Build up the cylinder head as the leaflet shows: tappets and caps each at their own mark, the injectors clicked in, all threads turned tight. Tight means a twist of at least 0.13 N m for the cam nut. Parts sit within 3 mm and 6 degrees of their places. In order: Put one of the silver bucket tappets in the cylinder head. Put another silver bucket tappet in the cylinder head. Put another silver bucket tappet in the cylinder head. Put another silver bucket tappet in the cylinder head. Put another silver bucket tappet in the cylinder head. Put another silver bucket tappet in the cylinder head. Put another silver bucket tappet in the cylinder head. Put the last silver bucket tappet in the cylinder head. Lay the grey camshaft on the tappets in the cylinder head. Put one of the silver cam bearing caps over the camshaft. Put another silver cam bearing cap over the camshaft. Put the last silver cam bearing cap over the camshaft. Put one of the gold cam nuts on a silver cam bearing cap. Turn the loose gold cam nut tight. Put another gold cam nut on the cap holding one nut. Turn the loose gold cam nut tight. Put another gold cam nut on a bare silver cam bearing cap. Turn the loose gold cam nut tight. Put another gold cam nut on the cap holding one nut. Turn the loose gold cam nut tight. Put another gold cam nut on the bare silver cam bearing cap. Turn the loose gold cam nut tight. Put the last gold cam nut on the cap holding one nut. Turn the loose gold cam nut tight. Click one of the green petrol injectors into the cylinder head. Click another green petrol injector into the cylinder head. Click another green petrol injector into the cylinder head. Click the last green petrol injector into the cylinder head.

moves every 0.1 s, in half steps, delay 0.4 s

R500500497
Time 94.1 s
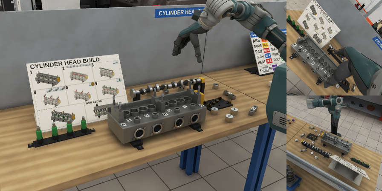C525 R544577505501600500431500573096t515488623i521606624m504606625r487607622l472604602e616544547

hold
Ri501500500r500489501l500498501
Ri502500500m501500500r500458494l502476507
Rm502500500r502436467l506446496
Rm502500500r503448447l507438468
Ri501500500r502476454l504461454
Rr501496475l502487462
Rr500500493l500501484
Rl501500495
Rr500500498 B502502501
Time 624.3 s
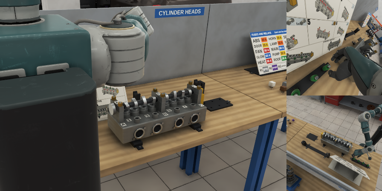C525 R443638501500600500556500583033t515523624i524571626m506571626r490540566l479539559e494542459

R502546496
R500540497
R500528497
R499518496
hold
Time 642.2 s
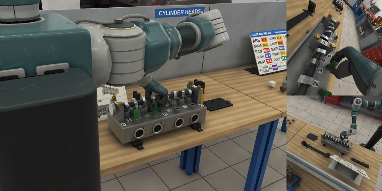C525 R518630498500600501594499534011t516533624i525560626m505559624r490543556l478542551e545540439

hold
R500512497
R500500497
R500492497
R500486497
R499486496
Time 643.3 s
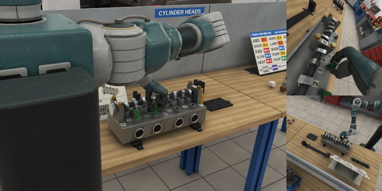C525 R518630498500600499594500535011t515532624i525559626m505559624r490543556l478542551e546541438

R499486496t500499499i500501499m499502499
R499482496t500499499i500502499m500502499
R499468499t500498500i500503500m500503500
R497446497t500492501i500510500m500509501r500498504l501498502
R495428494i499509500m501508501l500499503
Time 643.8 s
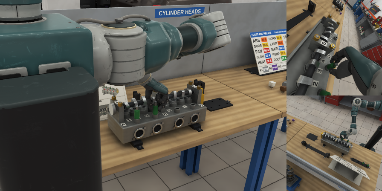C525 R518628498500600500594500535015t515530625i525560626m505560625r490543556l478542551e546540437

R475414491500496500500t500495500m501506500r500498507l501498506
R449416490500492500500r500500504
R420442487500488500500m501501500r500500504l500500503
R399476485500484500500l500500502e452484539
R387502485499480499500r500500502l500500502
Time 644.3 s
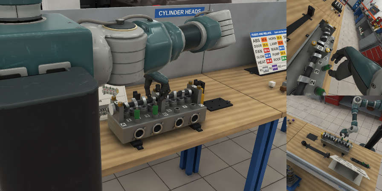C525 R517616498500600500594500535031t515523625i525570625m505569625r490541559l478540553e549538435

R386512483500478500500
R389518481500478500500r500499502
R389520481500478500500
R387520482500478500500
R387520482500478500500
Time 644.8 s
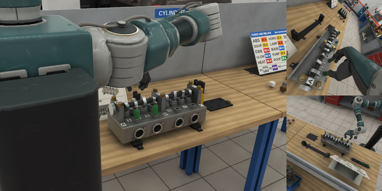C525 R497607496500600500589500545033t515523624i524571625m506570625r490541564l478540558e541534441

R389520483500480500500
R389518483501480501500
R390520482501478501500
R389518481500478500500e412510520
R389518483500478500500e407508515
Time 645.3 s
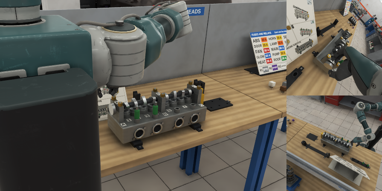C525 R469612492501600500579500561033t515523624i524571625m507570625r490540566l478540559e523535452

R386518483500478503500
R390526482501480501500
R397530484500484500500
R420544487500490500500
R445558491500494500500
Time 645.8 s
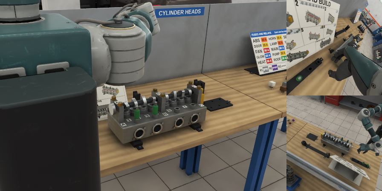C525 R438618488501600500565500576033t515523624i524571625m507570625r490540566l478540559e500538458

R473564492
R490556495
R499538499
R500524497
R499510496
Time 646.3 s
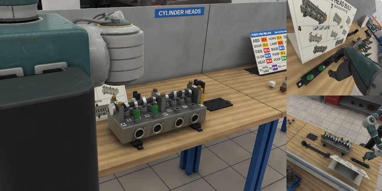C525 R418627486501600500557500582033t515523624i524571625m507570625r490540566l478540559e479545458

R499504496
hold
hold
R500510500
R500522503
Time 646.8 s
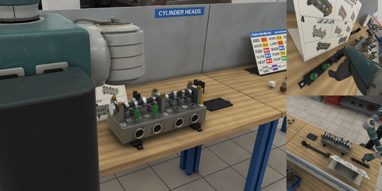C525 R417637486500600500556500583033t515523624i524571625m507570625r490540566l478540559e476550457

R500538503
R500544503
R500546500
R499540499
R499530499
R499518499
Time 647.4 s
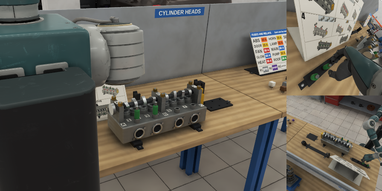C525 R417641487501600500556500583033t515523624i524571625m507570625r490540566l478540559e475553456

hold
hold
R500498497
hold
hold
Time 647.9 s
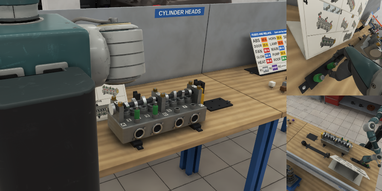C525 R417650487501600500556500583033t515523624i524571625m507570625r490540566l478540559e473558454

Rt500505500i500495500m500495500
hold
Ri500495500m500495500
Rt500504500i500495500m500495500
Rt500504500i500495500m500495500
Ri500495500m500495500
Rt500504500i500495500m500495500
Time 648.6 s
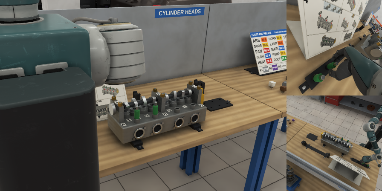C525 R417651487500600500556500583026t515526624i524567625m507567625r490540566l478540559e473558454

Rt500499500i500499500m500495500
Rt500504499i499498499m500498499
R499500496t501511496i499495498m499496497r500500498l501500498
Rt501516495i499494498m499495497r500500497
Rt501512497i499495499m500496498l501500497
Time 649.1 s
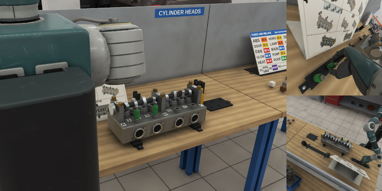C525 R417651487500600500556500583016t515530624i524562626m507561626r490540566l478540559e473558454

R500492497i499494498m500495498r500500497
R500480497t500511497r500500497l500500498
R500464497m500494498l500500498
R500452497t501512496r500500497l500500498
R500432497m500494497l500501498
